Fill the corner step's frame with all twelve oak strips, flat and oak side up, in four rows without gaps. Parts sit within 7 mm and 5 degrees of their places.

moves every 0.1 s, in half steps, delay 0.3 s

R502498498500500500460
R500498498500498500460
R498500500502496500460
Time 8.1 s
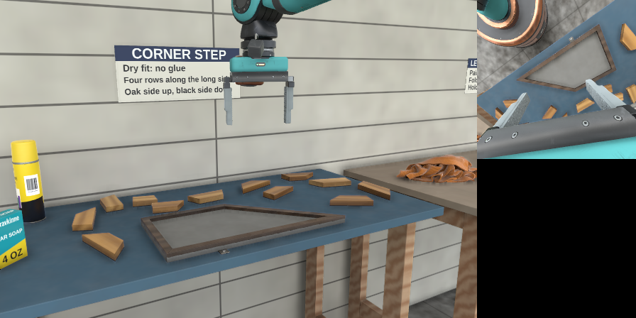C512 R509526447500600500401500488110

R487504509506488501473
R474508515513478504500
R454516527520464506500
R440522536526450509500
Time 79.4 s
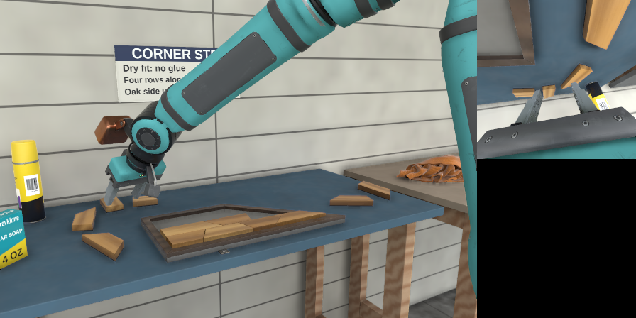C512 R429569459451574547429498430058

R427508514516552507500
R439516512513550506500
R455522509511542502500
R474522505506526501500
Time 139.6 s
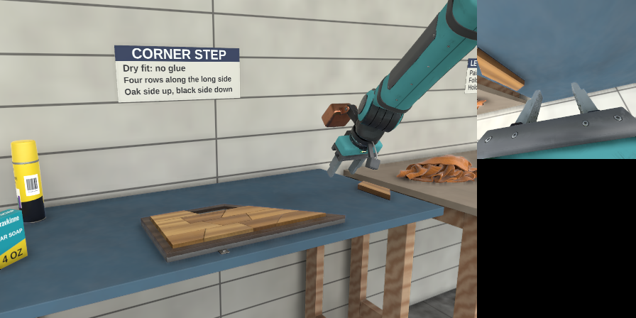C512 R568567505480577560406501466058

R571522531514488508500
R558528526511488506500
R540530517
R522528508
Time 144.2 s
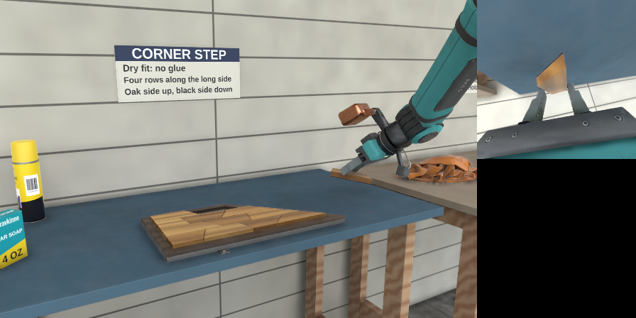C512 R570567507444563554429498429042

R355498434494442503500
R355498434497440505500
R355496436496440503500
R355498436494440503500
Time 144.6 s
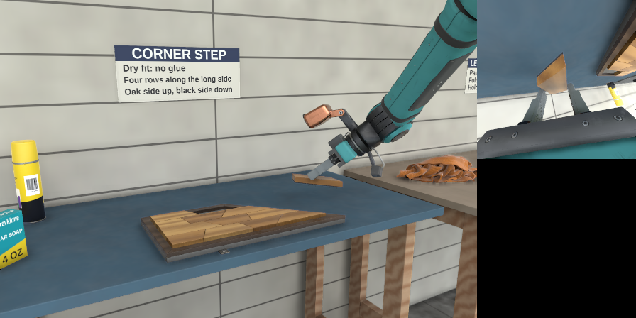C512 R544567495428564528460495408042

R355498434494442501500
R359500435494442501500
R364504436496444501500
R379508444496450501500
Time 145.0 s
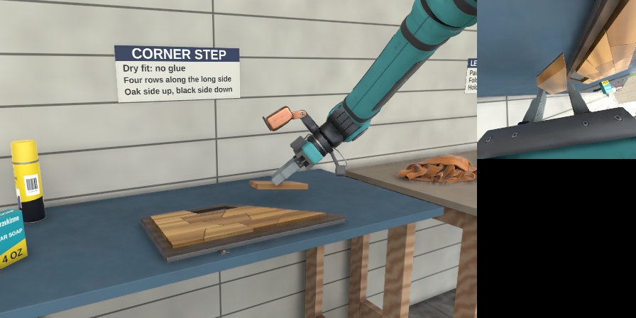C512 R517567483423564498497493400042

R402514454496458501500
R431514468496470503500
R460514481496482503500
R482512491
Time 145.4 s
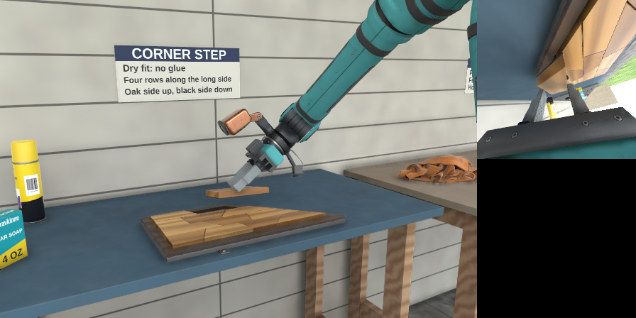C512 R492568472429564470531490405042

R495508495500498500500
hold
hold
R502498500
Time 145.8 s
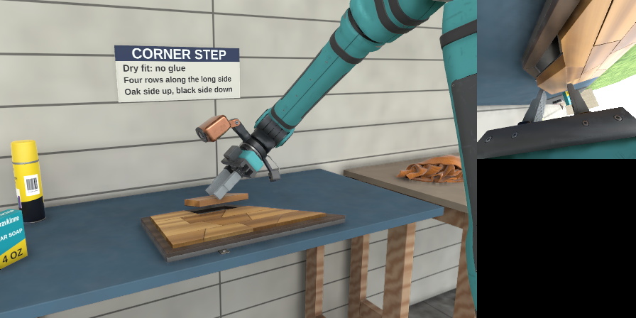C512 R482571468434563459544488411042

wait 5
R504496499
hold
hold
hold
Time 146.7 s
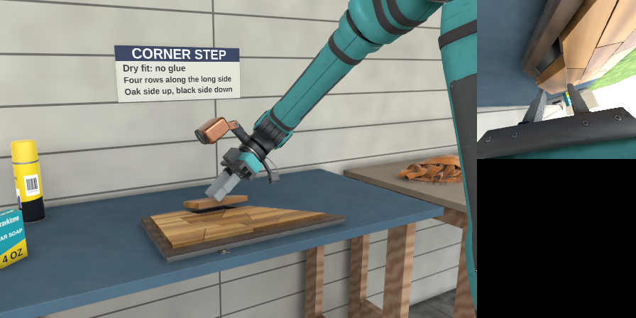C512 R482572468434563459544489411042

hold
R504500499
R504504499
R504506497502500502500
R504506497
R504504497
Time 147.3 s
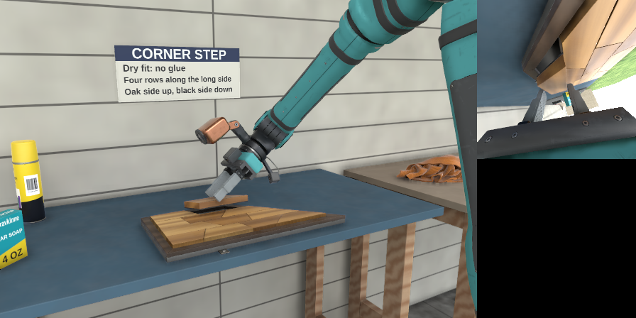C512 R482572468434563459544489411042

R502504500
R502504498
R501502496
hold
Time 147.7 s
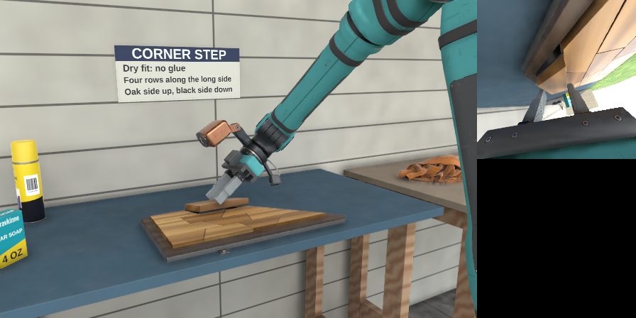C512 R483573468434563460544490411042

R501498496
R502500498
R502504498
R502506498
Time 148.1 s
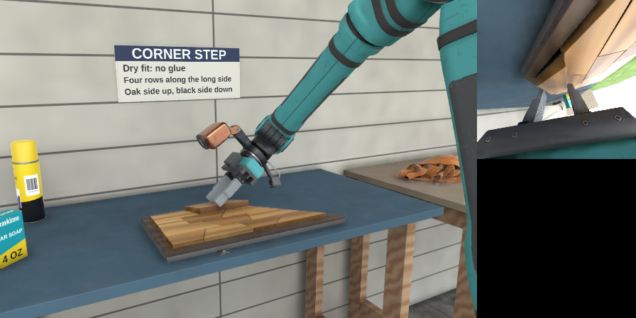C512 R483575467434563460544490411042

R502506498
R502506498
R502504500
hold
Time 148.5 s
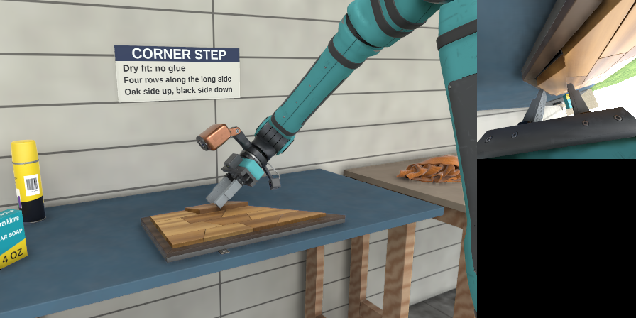C512 R483576467434563460544490411042

hold
hold
R502498498500500500516
hold
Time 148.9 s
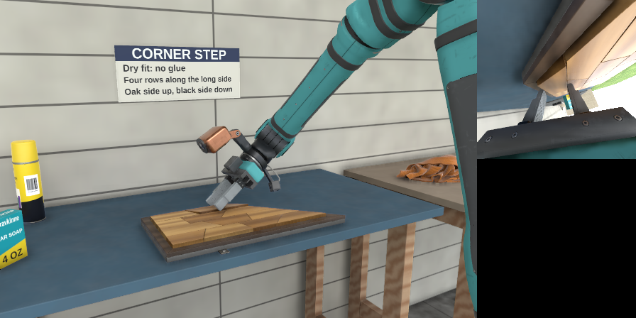C512 R483577467434563460545490411042

hold
hold
R504498497
R505498493
